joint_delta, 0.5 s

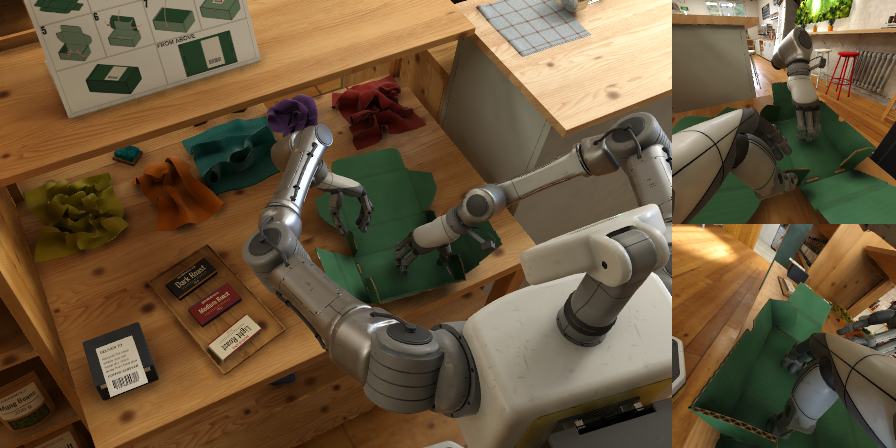R joints 72 41 -112 89 -53 12 121, 518 -33 18, 1 1 -100, 11 99 1, 75, tips 11 5 134, 25 96 135, 6 98 136, -11 96 131. L joints 58 28 -50 57 108 -89 -46, 618 114 90, -54 -3 -84, -5 100 0, 28, tips 15 -29 134, 25 -72 135, 7 -74 135, -11 -74 131. Torso joints 803. Base. Camera -277 500 1433, 55 -21 -81, -29 -95 5

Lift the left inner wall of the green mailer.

R491496500490501507494484t500501500i500500500m501492501r500500500 L473500496516488518494493t500493499i500504500m500503500r500505500 B500500500
